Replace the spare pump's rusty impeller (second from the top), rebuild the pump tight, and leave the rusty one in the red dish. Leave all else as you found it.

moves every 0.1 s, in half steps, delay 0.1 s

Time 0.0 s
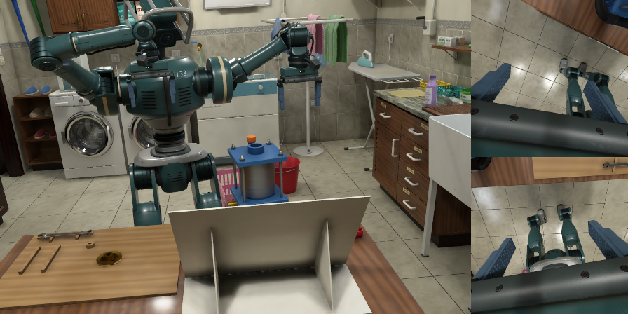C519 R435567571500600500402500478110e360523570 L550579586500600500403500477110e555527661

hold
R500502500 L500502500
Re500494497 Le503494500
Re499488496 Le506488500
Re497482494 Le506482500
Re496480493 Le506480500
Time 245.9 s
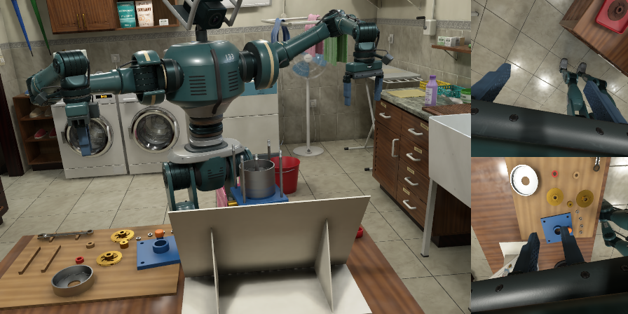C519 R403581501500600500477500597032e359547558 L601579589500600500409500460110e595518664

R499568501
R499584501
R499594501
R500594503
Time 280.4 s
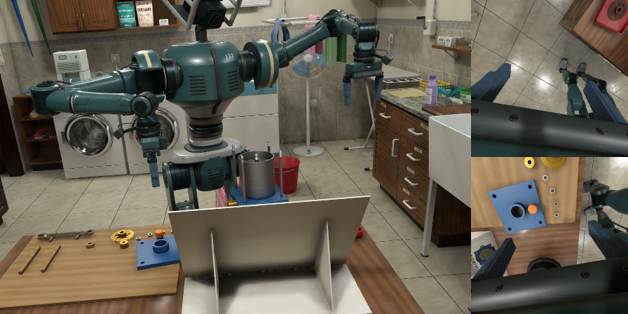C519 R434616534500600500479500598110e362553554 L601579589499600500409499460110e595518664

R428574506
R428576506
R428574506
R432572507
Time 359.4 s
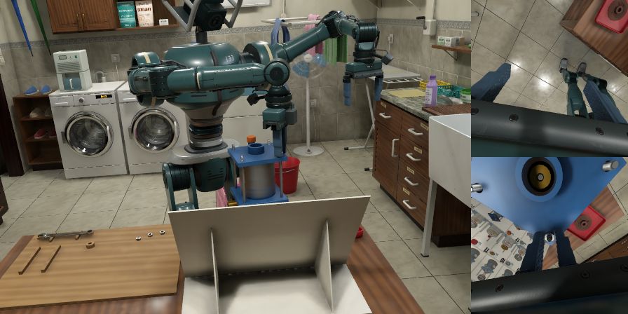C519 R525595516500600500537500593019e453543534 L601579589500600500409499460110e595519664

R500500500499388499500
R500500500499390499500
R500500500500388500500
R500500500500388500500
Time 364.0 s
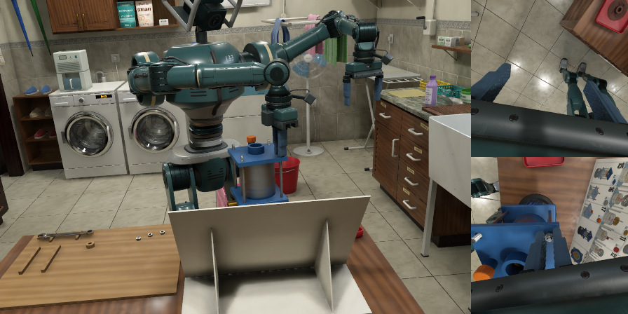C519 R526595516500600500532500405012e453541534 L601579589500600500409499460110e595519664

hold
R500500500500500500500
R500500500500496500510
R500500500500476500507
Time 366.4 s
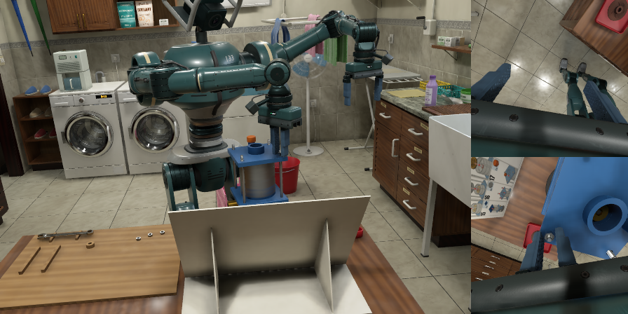C519 R526595516499600500422499563019e453544534 L601579589500600500409500460110e595519664

R499500499499390499500
R501500499500388500500
R501500499500388500500
R500500500500390500500
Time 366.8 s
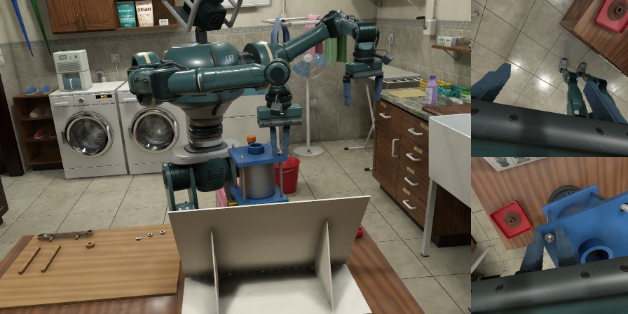C519 R526595516499600500401499484019e453545534 L601579589500600500409500460110e595519664

R500500500499398499500
R500500500500434497500
hold
hold
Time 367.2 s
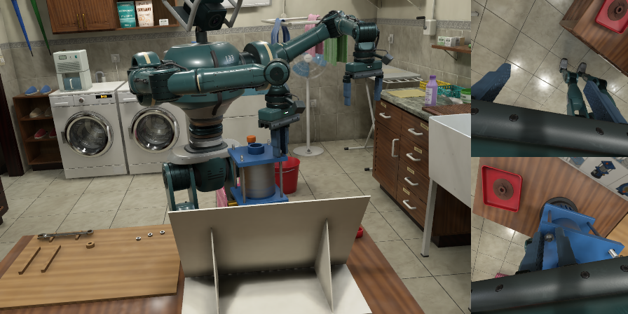C519 R526595516500600500427500431019e453545534 L601579589500600500409499460110e595519664

hold
R500500500500524503481
R500500500500552503500
R500500500500580500500
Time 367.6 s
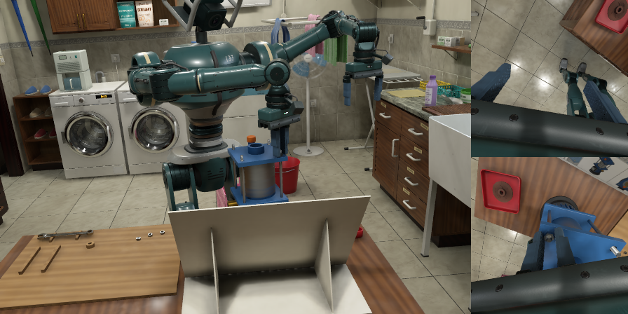C519 R526595516499600500419499441014e453545534 L601579589500600500409500460110e595519664

R500500500500600500500
R500500500500610500500
R500500500501612501500
R500500500501612501500
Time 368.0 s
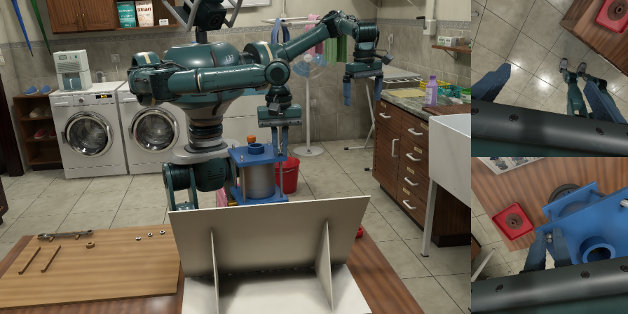C519 R526595516500600500401500511012e453545534 L601579589500600500409500460110e595519664

R500500500500612500500
R500500500500610500500
R500500500501612501500
R501500501501612501500
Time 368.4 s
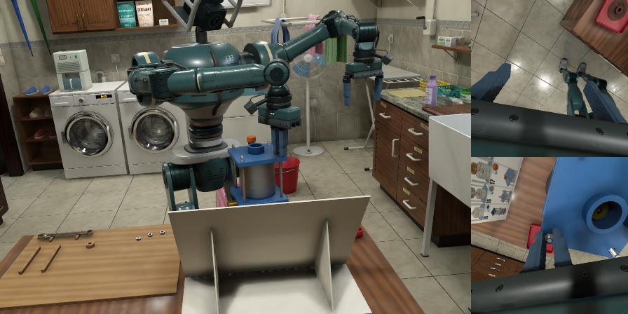C519 R525595516500600500442500582012e453545534 L601579589500600500409500460110e595519664

R503500500501610501500
R501500499501610501500
R501500499501612501500
R501500499501612501500
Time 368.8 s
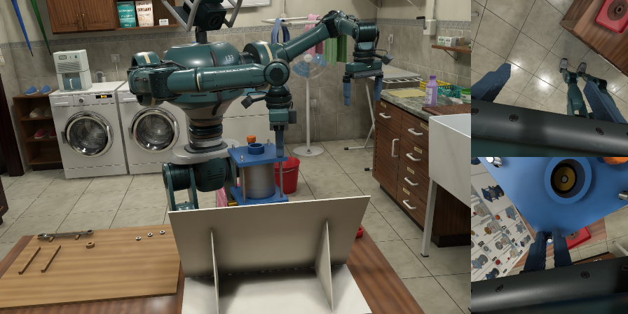C519 R525595516500600500522500598012e453544534 L601579589500600500409500460110e595519664

R501500499501610501500e501490501
R501500499500612503500
R501500499500610503500
R501500499500610500500
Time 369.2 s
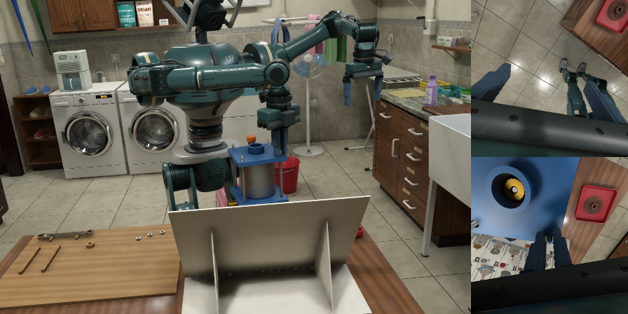C519 R525595516500600501587500550012e453543534 L601579589500600500409499460110e595519664

R501500499500612500500
R501500499499610501500
R501500499500612503500
R500500497501612501500
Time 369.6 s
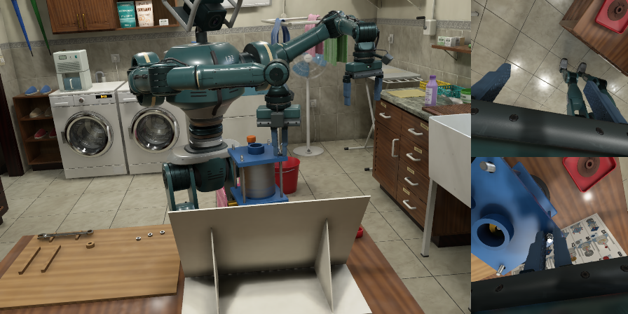C519 R526595516501600500595499469012e452542534 L601579589500600500409500460110e595519664

R500500497501610501500
R500500497501612501500
R499500499500604503500
R499500499500564503500
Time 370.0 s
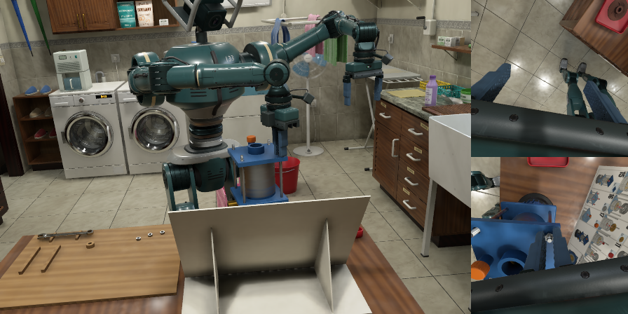C519 R526595516501600500541500409012e453541534 L601579589500600500409500460110e595519664

R500500500500522500500
hold
hold
R499500499500476500510
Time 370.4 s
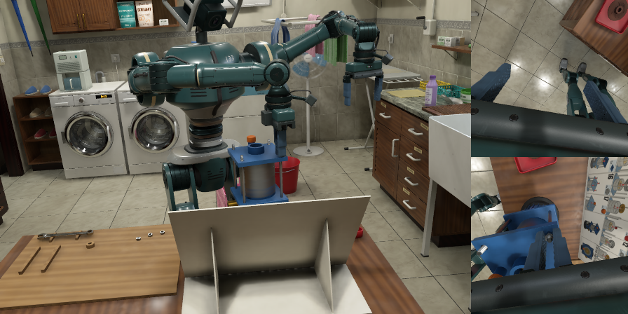C519 R526595516500600500523500403012e453540534 L601579589500600500409500460110e595519664

R499500499500448500507
R500500500500422500500
R501500501500404500500
R501500501499398499500
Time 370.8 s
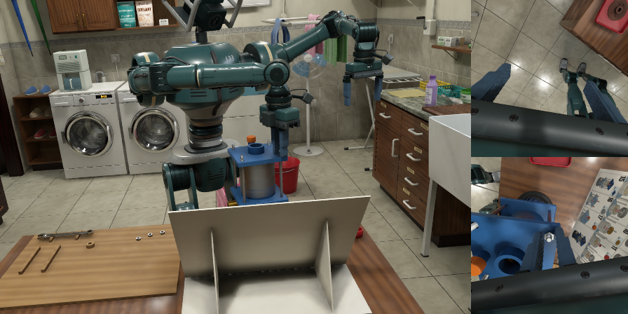C519 R526595516500600500562500422019e453541534 L601579589500600500409500460110e595519664

R500502500500394497500
R499502499501394499500
R500500500500394500500
R501500501499392499500
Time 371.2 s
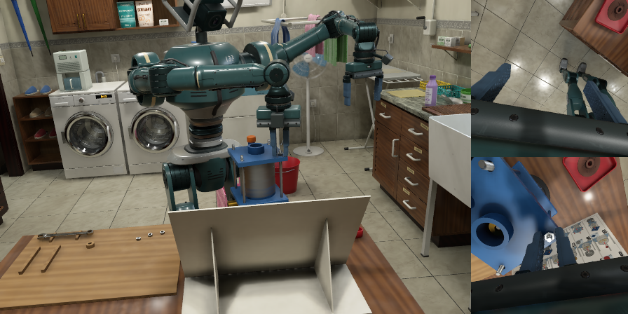C519 R525595516500600501599500489019e453542534 L601579589500600500409500460110e595519664

R500500500499394499500
R499500499499396499500
R500500500499396499500
R500500500500394500500
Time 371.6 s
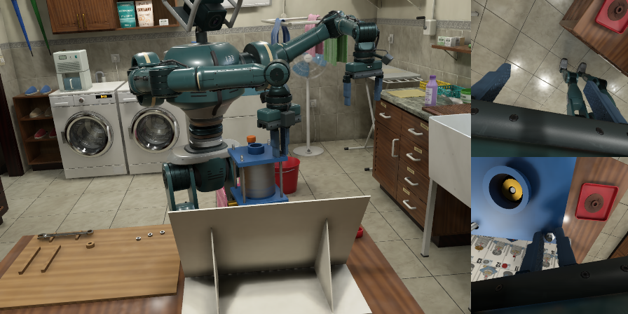C519 R525595516500600500577500563019e453543534 L601579589500600500409500460110e595519664

R500500500500394500500
R500500500501394499500
R500500500500394497500
R500500500499394499500
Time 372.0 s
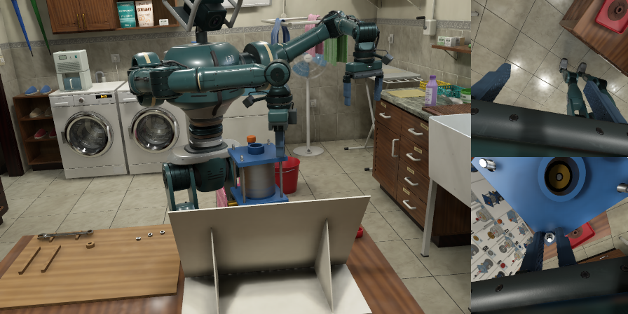C519 R526595516500600501509499600019e453544534 L601579589500600500409499460110e595519664

R500500500499394499500
R500500500500394500500
R500500500500394500500
R500500500500394500500
